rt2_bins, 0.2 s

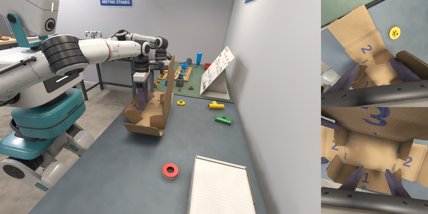R 462 88 881, 3 2 -100, -1 -100 -2, 72. L 525 237 883, 5 -34 -94, 90 -39 19, 104. Base. Camera 612 -553 1255, -9 85 -52, 99 12 3

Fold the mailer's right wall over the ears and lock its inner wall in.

0 104 149 138 153 108 127 171 128 128 128 128 128 128 48 128 128 128
